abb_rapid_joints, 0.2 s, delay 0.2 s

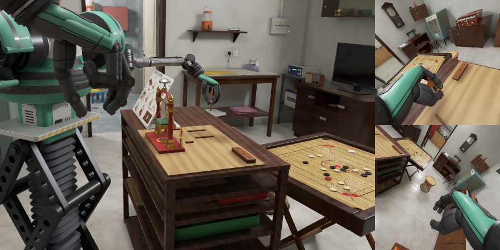R joints 56 64 -14 82 94 -99 -37, 469 -412 449, 5 5 -100, 65 76 7, 24, tips 15 27 124, 23 66 125, 6 66 125, -10 40 66, -22 40 59. L joints -47 60 60 67 109 -65 -43, 266 707 210, 17 -24 -96, -98 -18 -12, 4, tips 15 -38 124, 24 -55 125, 6 -58 125, -10 -43 56, -22 -42 51. Torso joints 395. Base. Camera 762 -794 563, -36 89 -29, 92 39 3
T_ROB_R: MoveAbsJ [56.0,63.5,-13.5,82.3,94.4,-99.1,-37.4], vmax, fine, tool0;
T_ROB_R: g_MoveTo 23.7;
T_ROB_R: Set_thumb [15.2,27.4,124.4];
T_ROB_R: Set_index [23.4,66.0,125.0];
T_ROB_R: Set_middle [5.9,66.2,124.9];
T_ROB_R: Set_ring [-9.9,39.8,65.9];
T_ROB_R: Set_little [-21.6,39.6,59.0];
T_ROB_L: MoveAbsJ [-46.7,59.6,60.0,66.5,109.1,-64.6,-43.2], vmax, fine, tool0;
T_ROB_L: g_MoveTo 3.9;
T_ROB_L: Set_thumb [15.0,-37.6,123.7];
T_ROB_L: Set_index [23.8,-54.9,124.8];
T_ROB_L: Set_middle [5.9,-58.1,124.6];
T_ROB_L: Set_ring [-10.1,-43.2,55.7];
T_ROB_L: Set_little [-21.8,-41.8,50.6];
Set_torso [395.4];
Set_base [0.0,0.0,0.0];

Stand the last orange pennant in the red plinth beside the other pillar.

T_ROB_R: Set_thumb [15.3,27.3,124.4];
T_ROB_R: Set_little [-21.4,39.6,58.7];
T_ROB_L: MoveAbsJ [-48.1,56.4,65.4,56.4,111.0,-72.9,-57.4], vmax, fine, tool0;
T_ROB_L: g_MoveTo 0.0;
T_ROB_L: Set_thumb [14.4,-46.6,120.7];
T_ROB_L: Set_index [23.0,-51.2,124.0];
T_ROB_L: Set_middle [5.8,-52.9,122.5];
T_ROB_L: Set_ring [-10.4,-42.6,55.7];
T_ROB_L: Set_little [-21.4,-41.8,50.5];
Set_base [0.0,-0.2,0.0];
